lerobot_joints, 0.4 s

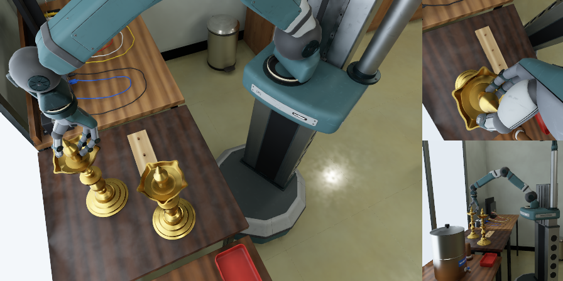R joints 25 38 80 62 160, 609 -256 294, 60 -5 -80, -80 7 -60, 37, tips 13 20 124, 22 72 125, 3 72 125. Torso joints 697. Base. Camera 670 217 855, -43 -35 -83, -64 77 1
{"j1.pos": 24.8, "j2.pos": 38.3, "j3.pos": 79.9, "j4.pos": 61.9, "j5.pos": 159.9, "grip.pos": 38, "thumb_x.pos": 12.9, "thumb_y.pos": 20.5, "thumb_z.pos": 123.7, "index_x.pos": 22.5, "index_y.pos": 72.1, "index_z.pos": 125.4, "middle_x.pos": 3.4, "middle_y.pos": 72.1, "middle_z.pos": 125.3, "t1.pos": 697.2, "forward.pos": 0.0, "left.pos": 0.0, "turn_left.pos": 0.0}

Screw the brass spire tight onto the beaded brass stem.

{"j1.pos": 24.8, "j2.pos": 36.4, "j3.pos": 78.6, "j4.pos": 65.0, "j5.pos": 159.9, "grip.pos": 39, "thumb_x.pos": 15.1, "thumb_y.pos": 20.6, "thumb_z.pos": 124.2, "index_x.pos": 21.2, "index_y.pos": 73.2, "index_z.pos": 125.1, "middle_x.pos": 3.9, "middle_y.pos": 73.8, "middle_z.pos": 125.2, "t1.pos": 697.3, "forward.pos": 0.0, "left.pos": 0.0, "turn_left.pos": 0.0}
